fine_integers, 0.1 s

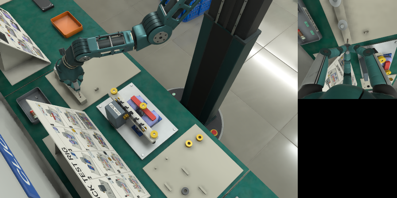R 549 -230 121, 0 0 -100, -71 70 0, 7, tips 0 -11 152, 10 6 152, -10 6 152. Base. Camera 732 405 1051, -35 -37 -86, -76 65 3
54855,-23040,12080,-12104,28960,-2,651,0,-1124,15209,1010,583,15210,-1019,588,15208,0,0,0

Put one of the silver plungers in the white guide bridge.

54850,-22996,13471,-12104,28961,0,0,0,87,14592,-583,-355,14204,579,-353,14201,14,0,1
